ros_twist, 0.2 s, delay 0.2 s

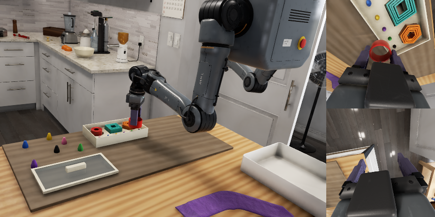R 567 -378 184, 20 -5 -98, 0 -100 5, 94. L 375 301 115, 0 0 -100, 70 -72 0, 60. Base. Camera -602 975 608, 72 -61 -34, -61 -78 11

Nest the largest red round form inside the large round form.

right_twist: {linear: {x: 0.000, y: 0.000, z: 0.000}, angular: {x: 0.00, y: 0.00, z: 0.00}}
right_gripper: {position: 0.094}
left_twist: {linear: {x: 0.140, y: 0.183, z: -0.001}, angular: {x: 0.00, y: 0.00, z: 0.00}}
left_gripper: {position: 0.054}
cmd_vel: {linear: {x: 0.000, y: 0.000}, angular: {z: 0.00}}
